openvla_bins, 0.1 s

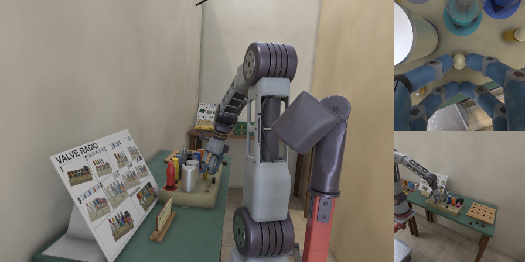R 53 165 1068, -24 92 30, 52 -14 84, 12, tips 18 -14 146, 18 14 146, -18 6 144, -18 -6 144. Base. Camera 426, 4 -98 -18

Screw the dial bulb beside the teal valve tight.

128 128 128 129 125 128 27 128 128 128 128 128 128 128 128 128 128 128 128 128 128 128
